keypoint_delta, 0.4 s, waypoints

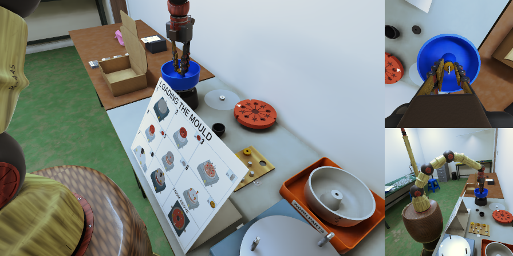R -47 428 825, 0 100 -1, -87 0 50, 28. Base. Camera 613, 1 69 73, 100 -1 0

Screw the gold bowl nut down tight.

R501499499466500507533500495 B500500500
